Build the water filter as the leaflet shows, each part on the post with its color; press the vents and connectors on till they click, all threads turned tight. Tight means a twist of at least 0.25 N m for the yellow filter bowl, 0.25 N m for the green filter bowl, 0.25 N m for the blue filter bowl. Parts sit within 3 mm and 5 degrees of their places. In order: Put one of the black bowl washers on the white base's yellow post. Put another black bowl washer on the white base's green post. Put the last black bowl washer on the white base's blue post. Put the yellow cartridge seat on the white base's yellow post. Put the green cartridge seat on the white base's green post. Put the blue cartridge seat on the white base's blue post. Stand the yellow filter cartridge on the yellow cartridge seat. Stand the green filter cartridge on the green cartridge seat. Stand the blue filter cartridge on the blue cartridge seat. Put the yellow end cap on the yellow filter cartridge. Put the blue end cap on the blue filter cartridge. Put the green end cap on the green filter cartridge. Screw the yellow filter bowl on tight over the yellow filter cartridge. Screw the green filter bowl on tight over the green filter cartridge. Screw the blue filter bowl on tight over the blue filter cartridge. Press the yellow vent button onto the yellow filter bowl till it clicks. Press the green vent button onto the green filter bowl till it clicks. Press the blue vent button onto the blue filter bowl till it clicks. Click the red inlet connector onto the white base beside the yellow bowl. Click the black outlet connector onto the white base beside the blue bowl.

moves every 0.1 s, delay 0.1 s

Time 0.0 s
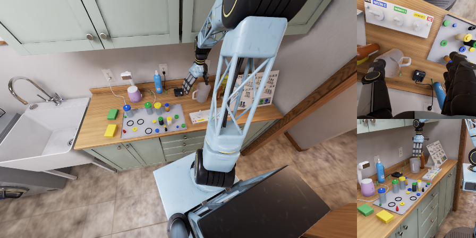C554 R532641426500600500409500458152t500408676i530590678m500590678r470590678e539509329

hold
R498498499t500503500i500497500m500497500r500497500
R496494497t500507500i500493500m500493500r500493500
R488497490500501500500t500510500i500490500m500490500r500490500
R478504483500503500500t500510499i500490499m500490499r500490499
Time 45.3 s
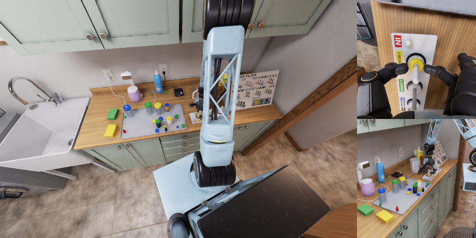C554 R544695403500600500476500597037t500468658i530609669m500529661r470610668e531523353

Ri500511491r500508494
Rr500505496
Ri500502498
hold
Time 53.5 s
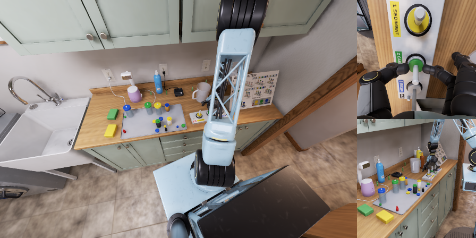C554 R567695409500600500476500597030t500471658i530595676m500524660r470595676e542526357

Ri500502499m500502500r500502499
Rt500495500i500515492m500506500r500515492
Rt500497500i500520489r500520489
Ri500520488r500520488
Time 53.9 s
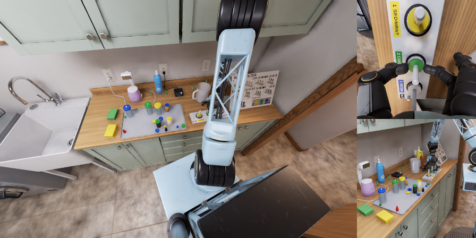C554 R567695409500600500476500597036t500468658i530603672m500528661r470603672e542526357

Ri500516489r500515489
Ri500511492r500510492
hold
Ri500503497r500505496
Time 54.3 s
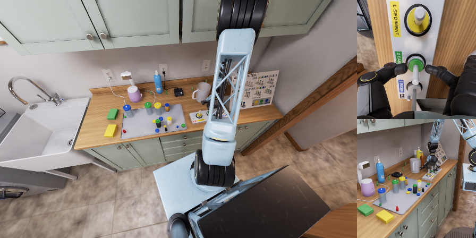C554 R567695409500600500476500597040t500467658i530623659m500530661r470621661e542526357

R500499500
R500497500i500503497
R500486500i500504496r500502498
R499473499500499500500
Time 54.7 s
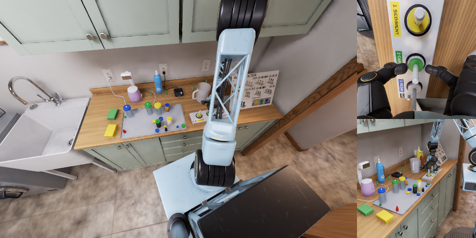C554 R567694409500600500476500597040t500467658i530622660m500530661r470623659e542525357

R494459492500496500500
R487453484500493500500r500503497
R477458470501488500500
R466469459501484500500
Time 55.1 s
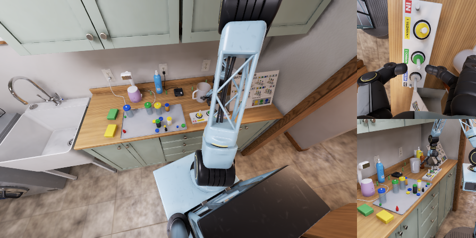C554 R563676404500600501469499595040t500467658i530622660m500530661r470623659e539516342

R456481456500480500500
R449489460500478499500
R442493473501477499500
R436495485501476500500
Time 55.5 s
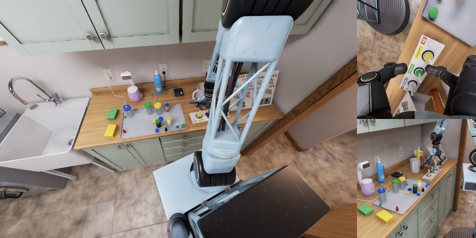C554 R543668387501600503441498581040t500467658i530622660m500530661r470622659e534506320

R433497496501476500500
R432498504501475500500
R432498510501475499500
R433500513501475499500
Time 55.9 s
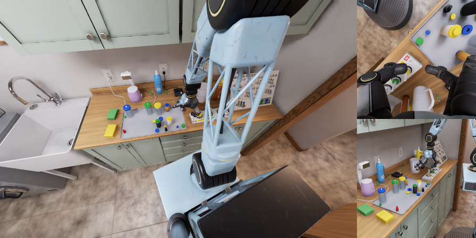C554 R514667385501600506416497554040t500467658i530622660m500530661r470622659e528504314

R434502516501476500500
R435504517502477500500
R435509516502478500500
R437515515502480499500
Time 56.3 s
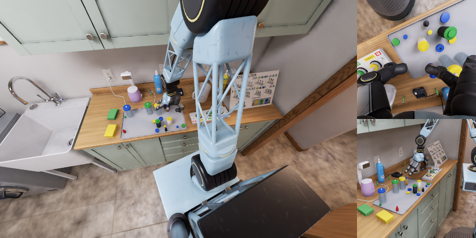C554 R486668392500600508402499520040t500467658i530622660m500530661r470622659e518507321

R445526514501483499500
R455536512501486500500e465524534
R473542508501492501500
R488543503
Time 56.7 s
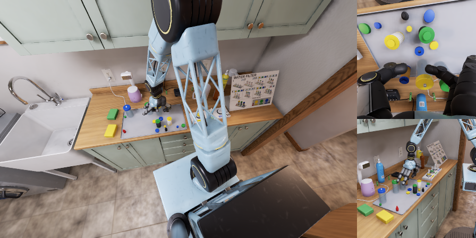C554 R464680397500600509400501496040t500467658i530622660m500530661r470622659e504516334

R498538500
R501531500
R501518500
hold
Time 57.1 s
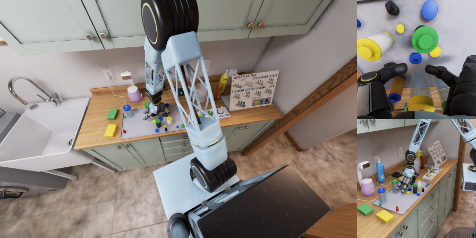C554 R462696397500600510400500496040t500467658i530622660m500530661r470622659e495525345

hold
hold
R501510500
R501519500
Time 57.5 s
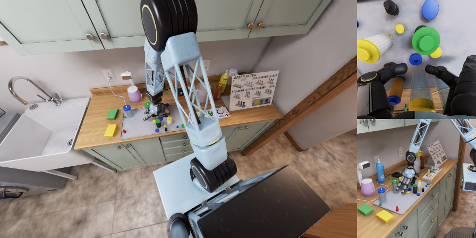C554 R462696398499599510400500496040t500467658i530622660m500530661r470622659e494526346

R501519500
R500512500
R501506499
hold
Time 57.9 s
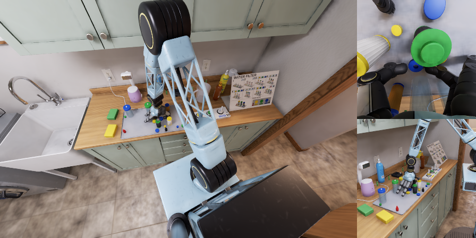C554 R462703397500600510400500496040t500467658i530622660m500530661r470622659e491530350

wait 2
Rt500504500i500503497m500496500r500502498
R500500501t500508500m500492500
Rt500511500m500489500
Rt500511500m500489500r500503497
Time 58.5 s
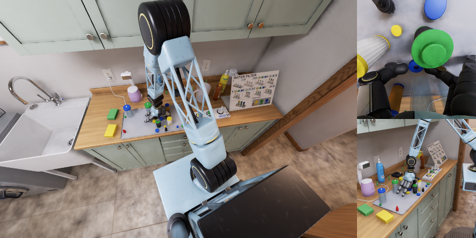C554 R462704398499599510400500496034t500470658i530621660m500527661r470622660e490531350

Rt500498499m500498499
Rt500500497i500502499m500494496r500501499
R499502500t500502496i500497502m500490494r500497502
Rt500505496i500493506r500494505
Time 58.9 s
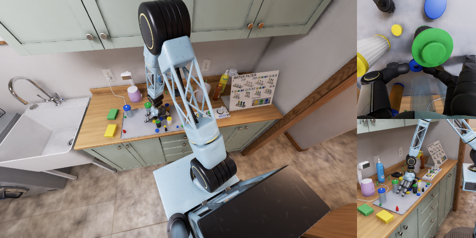C554 R462704398499600510400500496029t500472659i530621660m500524661r470621661e491530350

Rt500507497i500492506m500490496r500493505
R500499500i500492506r500495504
R501498500i500492506r500496503
R501497500i500492505r500494504
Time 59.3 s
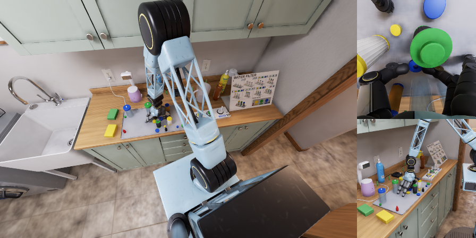C554 R462704398499600510400500496029t500471658i530615665m500523660r470612667e491530350

R500493500i500492505r500497502
R500486500i500493505
R501473500i500492505r500498501
R501458500i500494503
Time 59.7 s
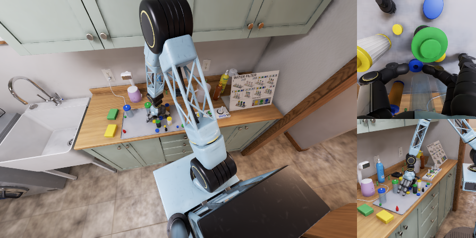C554 R462700398499599510400500496029t500471658i530607670m500523660r470608670e493528348

R505448499500502500500i500499500
R515445498499504500500i500499500r500497501
R530451496499508500500i500496502r500497502
R546461494499513500500r500496502
